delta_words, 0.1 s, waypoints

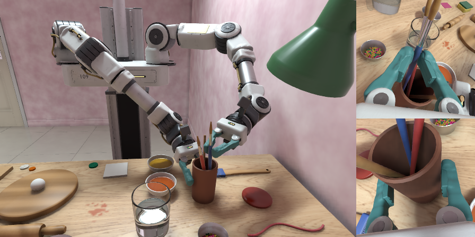R 65 323 445, 45 44 -78, -87 0 -50, 60. L 83 227 413, -70 30 -65, -70 -6 71, 6. Camera 380, 0 35 94, 100 -1 0

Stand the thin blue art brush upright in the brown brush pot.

R near 1 tipaway 0 close 9 L down 2 tipaway 0 open 14
